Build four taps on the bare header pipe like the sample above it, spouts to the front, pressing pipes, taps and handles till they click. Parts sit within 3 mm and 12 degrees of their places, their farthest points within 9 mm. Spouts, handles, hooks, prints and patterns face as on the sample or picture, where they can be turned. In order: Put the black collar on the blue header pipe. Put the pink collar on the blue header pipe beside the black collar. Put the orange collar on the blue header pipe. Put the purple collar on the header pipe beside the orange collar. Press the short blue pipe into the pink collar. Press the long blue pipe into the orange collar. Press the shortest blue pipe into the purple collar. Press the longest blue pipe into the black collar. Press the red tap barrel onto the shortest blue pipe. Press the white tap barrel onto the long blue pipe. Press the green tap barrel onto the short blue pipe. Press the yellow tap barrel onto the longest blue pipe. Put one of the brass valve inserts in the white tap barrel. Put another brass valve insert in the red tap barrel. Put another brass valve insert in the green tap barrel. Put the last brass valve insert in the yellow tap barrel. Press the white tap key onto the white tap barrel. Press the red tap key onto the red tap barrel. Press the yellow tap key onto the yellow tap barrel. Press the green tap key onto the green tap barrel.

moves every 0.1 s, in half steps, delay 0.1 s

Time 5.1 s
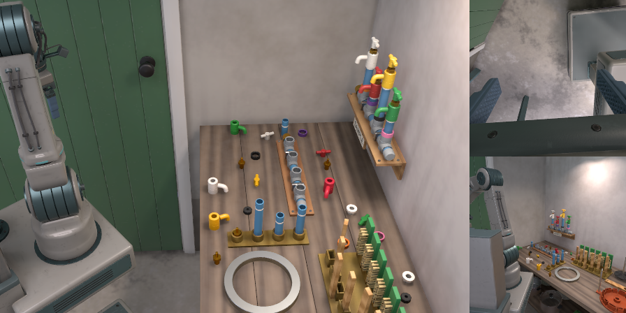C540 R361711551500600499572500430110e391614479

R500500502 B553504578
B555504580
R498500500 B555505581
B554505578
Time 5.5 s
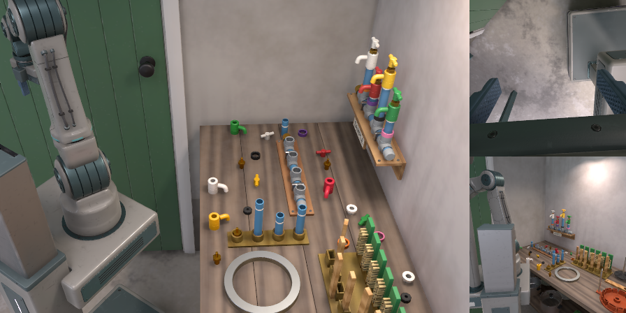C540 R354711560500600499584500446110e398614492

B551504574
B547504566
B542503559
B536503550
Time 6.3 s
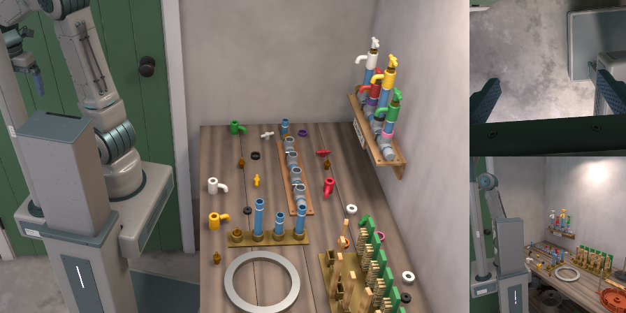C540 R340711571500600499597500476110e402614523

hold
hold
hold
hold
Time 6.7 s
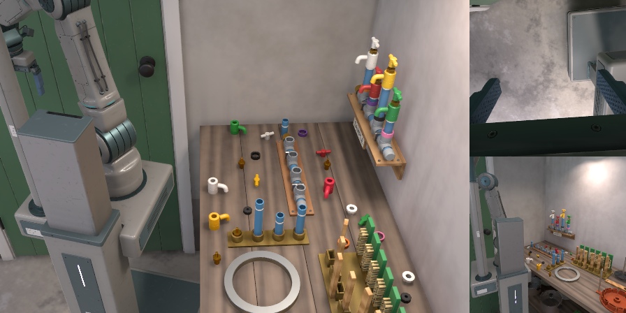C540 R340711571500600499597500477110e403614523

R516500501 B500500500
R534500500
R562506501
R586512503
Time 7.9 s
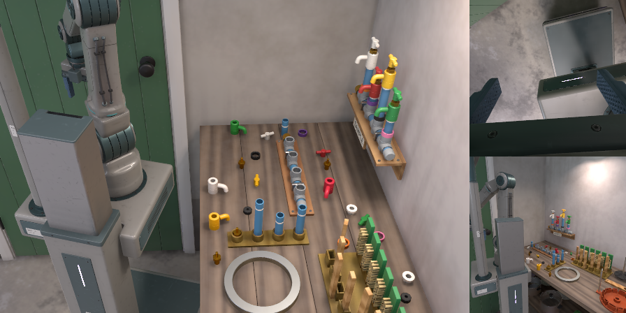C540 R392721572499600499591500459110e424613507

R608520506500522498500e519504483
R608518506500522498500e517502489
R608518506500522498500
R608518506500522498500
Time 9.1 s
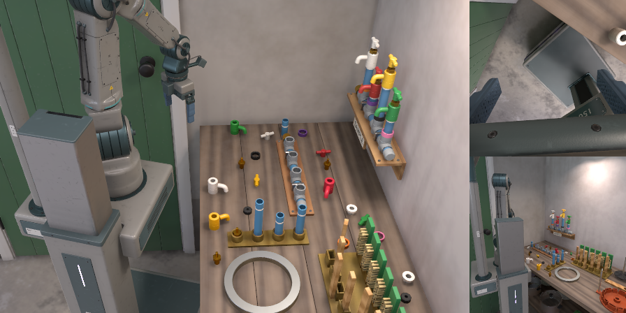C540 R461733575499600500561500421110e420613527

R610520506500520498500
R610520504500520498500
R608520502500518498500
R608520502500516498500e547540585
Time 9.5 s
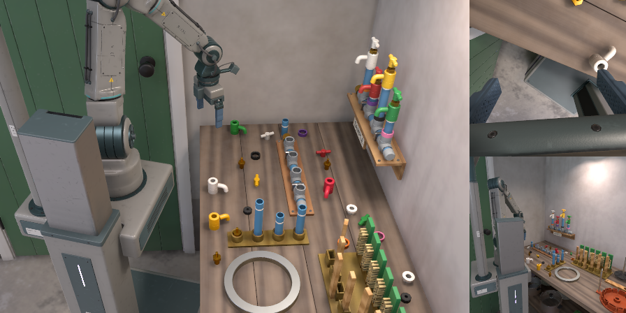C540 R485737576499600500549500413110e425619549

R608520502500510500500
R606522500500506500500
R602522500
R592522499
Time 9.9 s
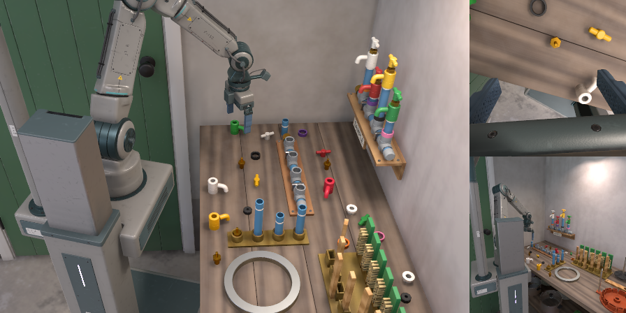C540 R507742575499600500544500410110e440629562

R568520500
R542516500
R520506499
R506502500
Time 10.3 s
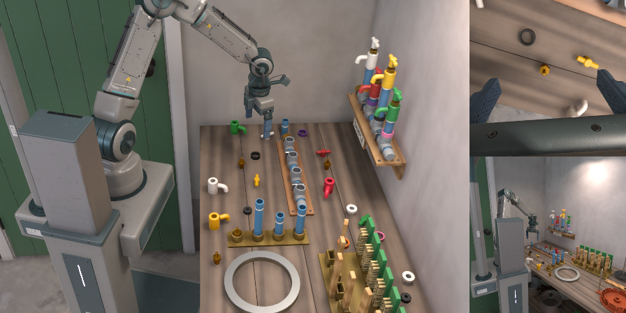C540 R518745575499600500544500410110e447634566

hold
hold
R498510506
R495524512500502500500
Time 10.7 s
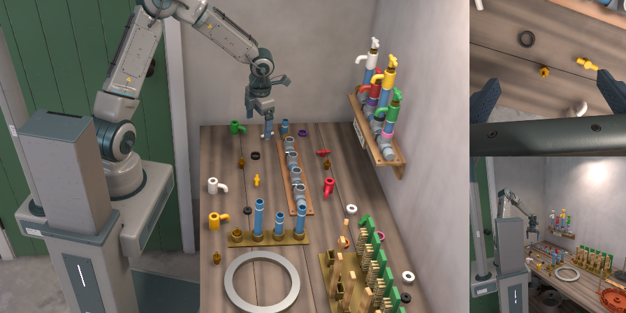C540 R518746576500600500544500410110e448635566

R493548522500506500500
R494568530500510500460
R498582538500514500460e519552549
R502588542500514498460
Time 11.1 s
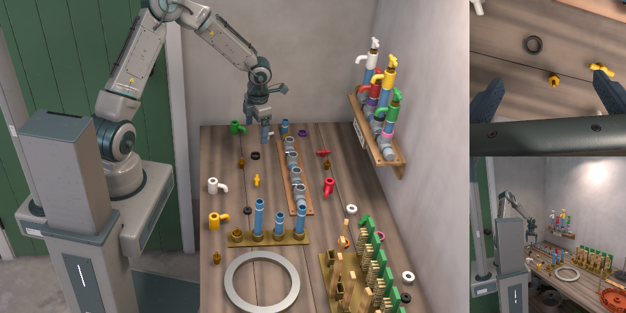C540 R517757581499600500539500408086e450639571

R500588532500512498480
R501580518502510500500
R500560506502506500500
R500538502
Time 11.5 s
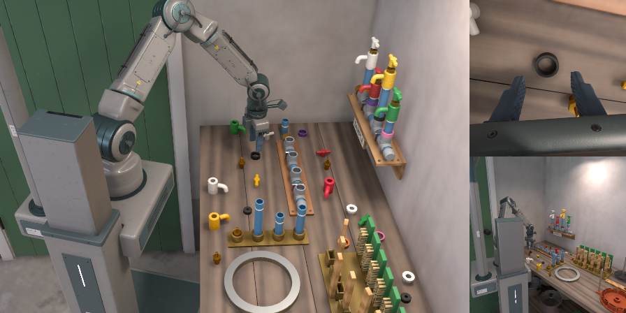C540 R517775586500600500531500405051e456652580

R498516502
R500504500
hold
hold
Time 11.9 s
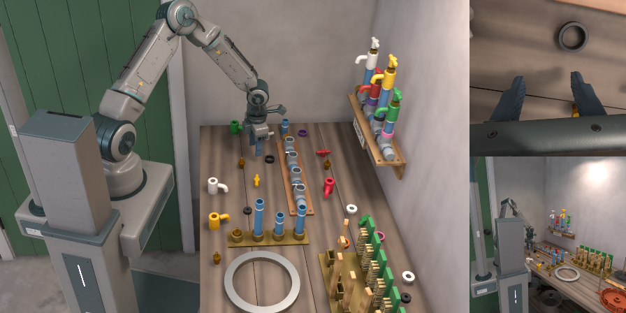C540 R517778587500600500531500405051e458654581

R506492498500504500500
R512482497500508500500
R529478492500516500500
R543482488500524500500
R549498483500528500500
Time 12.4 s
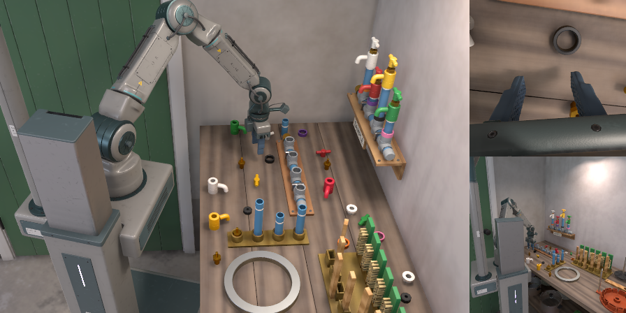C540 R521775585500600500522500403051e460655580

R545512480500526500500
R531520486500518500500
R516520493500510500500
R504512498
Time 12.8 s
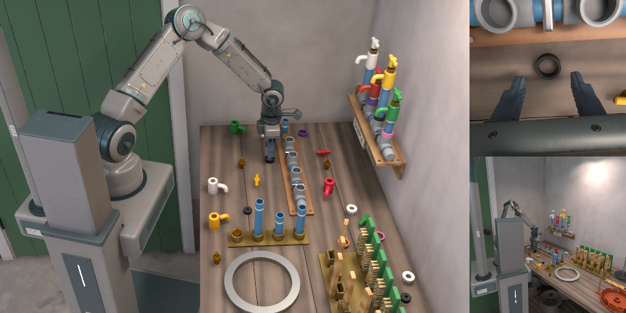C540 R530777582500600500506500400051e465660580

hold
hold
R500508502
R500520502e502516508
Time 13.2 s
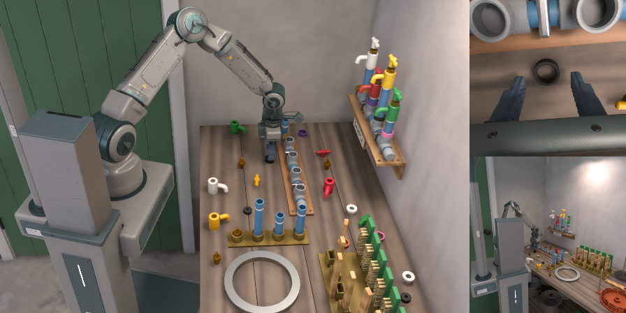C540 R530779582500600500505500400051e465660580

R500526500
R498526500
R500520500
R500514500
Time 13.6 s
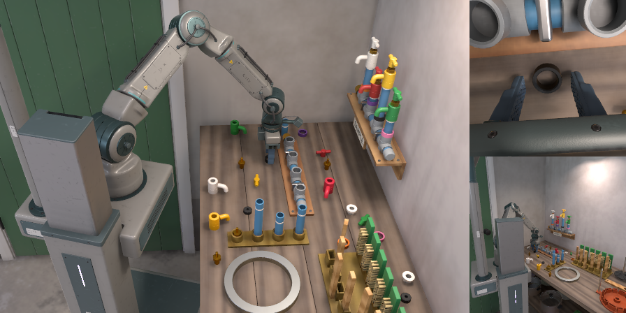C540 R530784582500600500505500400051e467664582

R500506500
R500502500
R500500500500500500460
R500500500500500500460
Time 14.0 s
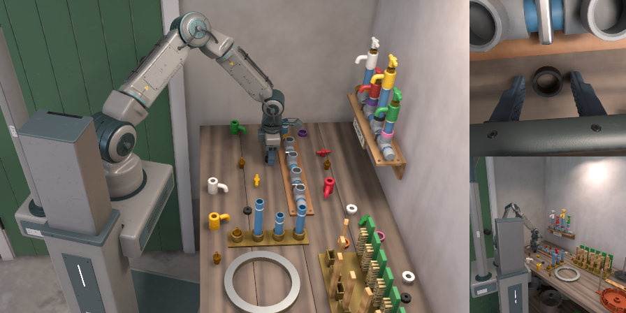C540 R530785582500600500505500400051e467665582

R500500500500500500460
hold
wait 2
R500488500
R500472496
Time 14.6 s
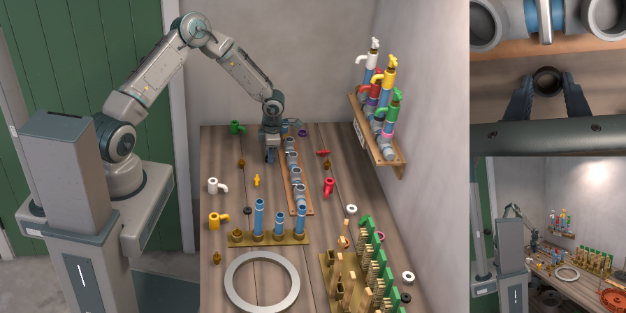C540 R530785582500600500505500400032e467665582

R507454480
R516442463
R529440443
R538446430
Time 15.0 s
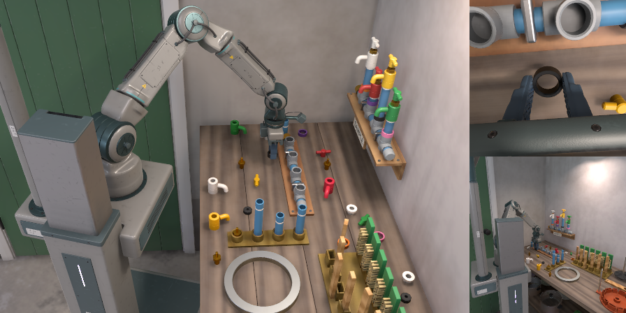C540 R532774577500600500505500400032e466659578

R544456424
R550464425
R552472429e534502470
R552482437
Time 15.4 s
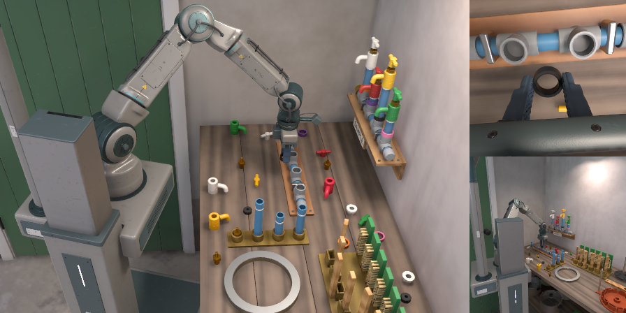C540 R543765559500600500505500400032e473654568

R539494454
R524502471
R511502489
hold
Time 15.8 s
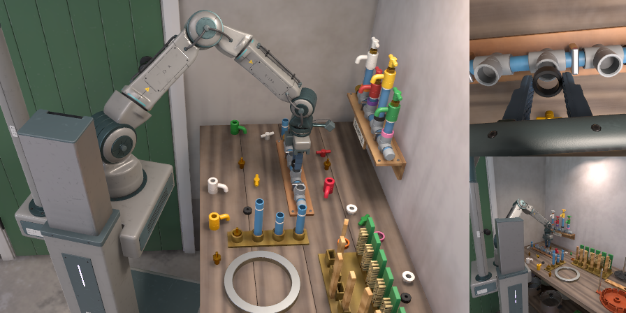C540 R549764552500600500505500400032e478656565

hold
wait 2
R502510502
R502518504
R502520502
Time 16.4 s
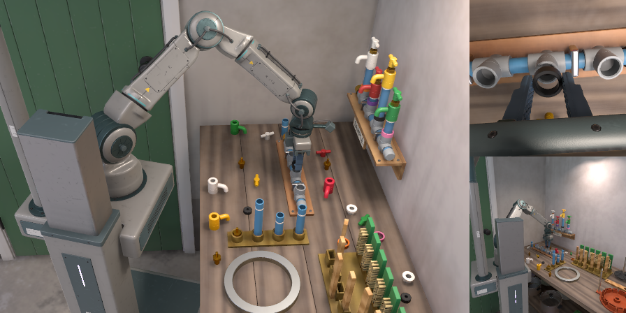C540 R549766552500600500505500400032e478657565

R500516500
R500512500
R500510500
hold
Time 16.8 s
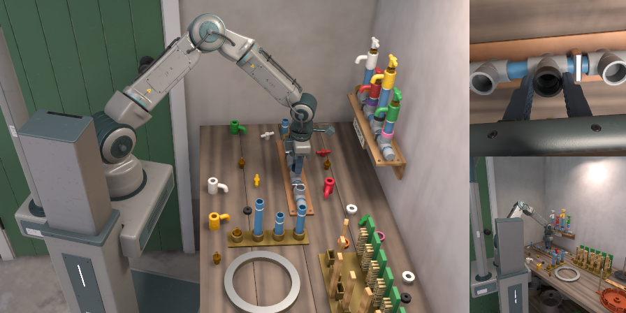C540 R549769552500600500505500400032e479658565

hold
R500500500
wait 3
R500500500500500500514
hold
hold
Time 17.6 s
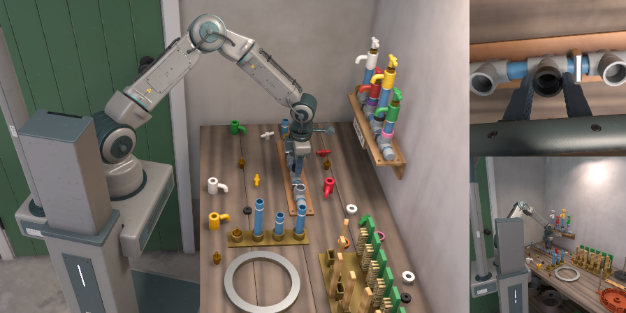C540 R549769552500600500505500400032e479659565

hold
R500494500
R500484500
R504472492
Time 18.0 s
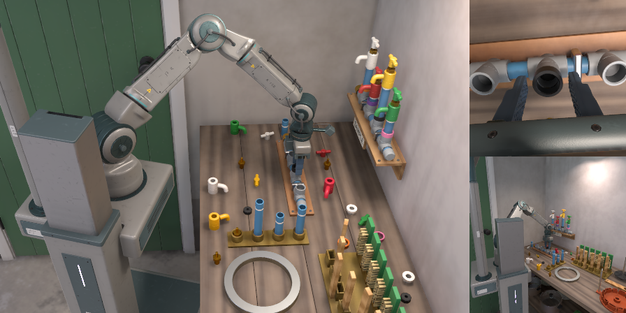C540 R550768552500600500505500400046e479658565

R516462473
R529458451500500498500
R542458430500500496500
R549462417500500494505
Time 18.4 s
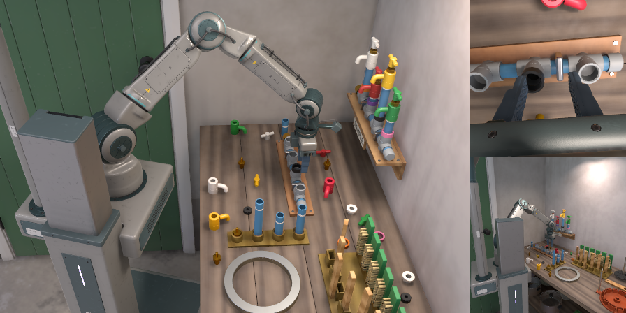C540 R554760545501600500506500400046e479655562

R551472409500500492500
R549486409500500492500
R549502409500500492500
R555510413501502490500e541526454
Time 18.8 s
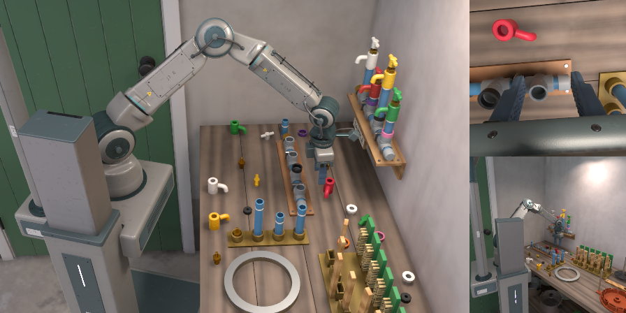C540 R566756523507600501506500400051e488656548

R568506422501502490500
R580496432501500490500
R589488439501500490500
R593488443501500490500
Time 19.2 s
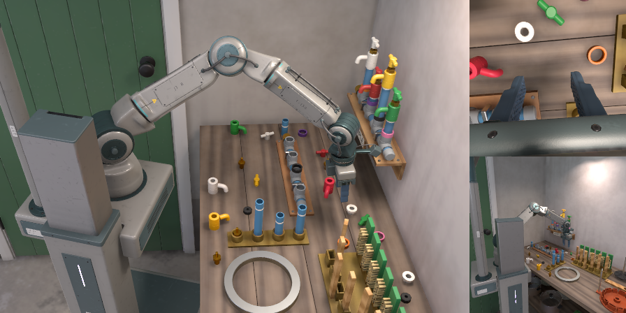C540 R582755508514599501505500400051e498664537

R593498447501500490500
R587520451501500490500
R572550460501500490500
R556574471501500490500
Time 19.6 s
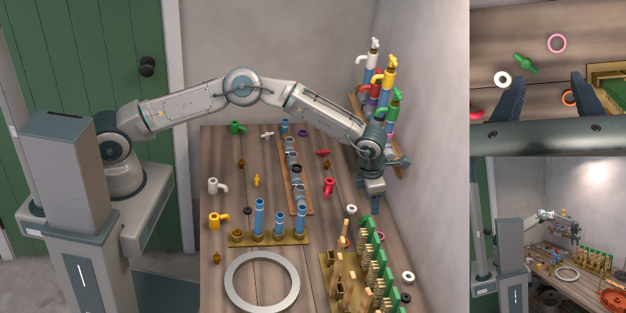C540 R600759497520598501505500400051e507681523

R537588482501500490500
R521584491500500492500
R508564498500500494500
R504536502
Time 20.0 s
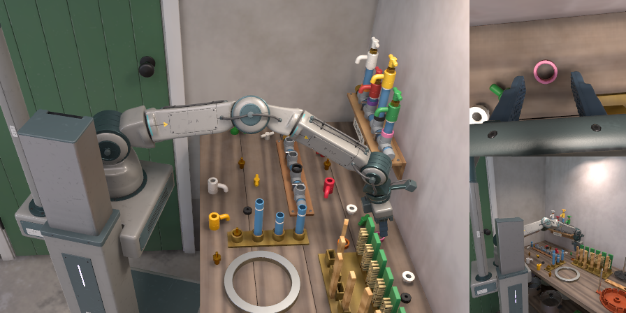C540 R605775494525597501505500400051e510692518

R500516500
hold
hold
hold
hold
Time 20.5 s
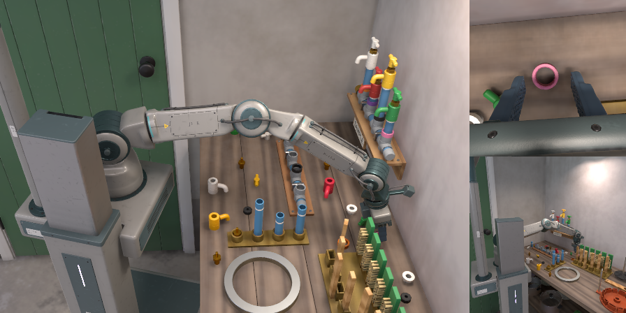C540 R606778494526597501505500400051e510694518

R502508504
R504518506
R504526504
R502526502
R500520500
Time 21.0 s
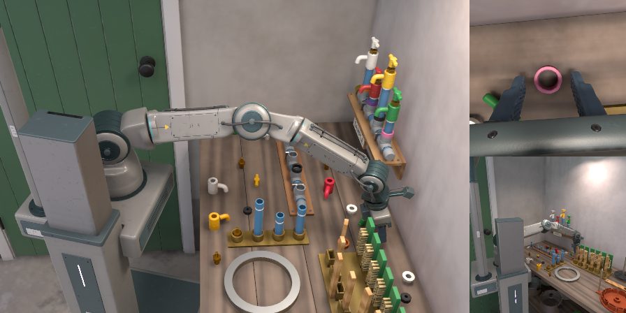C540 R606782495526597501505500400051e511698517

R500512500
R500506500
hold
R500500500500500500460
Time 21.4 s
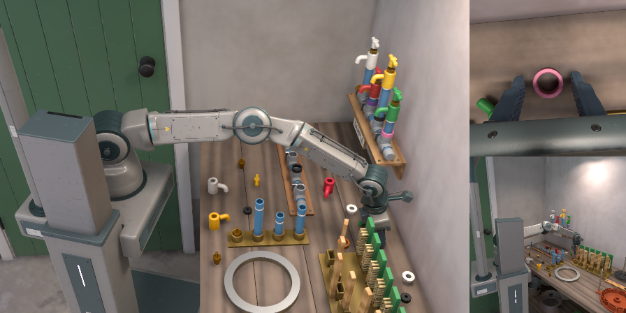C540 R606785495526597501505500400051e511700517

R500498500500500500460
R500498500500500500460
R500498500500500500490
R500500500500500500490
